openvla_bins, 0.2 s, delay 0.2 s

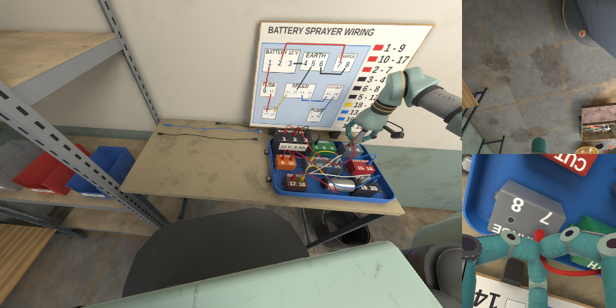R 495 -51 628, 0 63 77, -99 -14 11, 1, tips 0 -7 131, 9 4 132, -8 3 133. L -411 91 189, 0 64 77, 99 -13 11, 142, tips 0 82 147, 71 -41 147, -71 -41 147. Base. Head -10 50. Camera 529, 0 -64 -77

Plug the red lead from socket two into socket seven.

129 130 130 128 128 128 3 128 128 128 128 128 128 128 128 128 128 128 128 128 128 128 255 128 128 128 128 128 128 128 128 128 128 128 128 128 128
